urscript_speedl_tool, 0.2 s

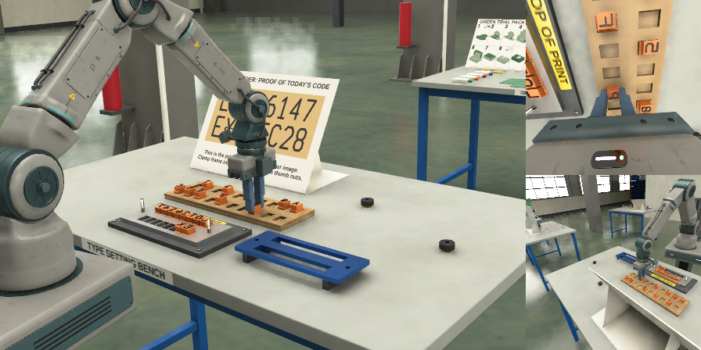R -41 501 1405, 1 100 0, 66 0 75, 21. Base. Camera 535, -1 29 96, 100 5 0

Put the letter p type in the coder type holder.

speedl(in_tool([0.000, 0.001, -0.025, 0.00, 0.00, 0.00]), a=5)
rq_move(255)
set_base([0.000, 0.000, 0.00])
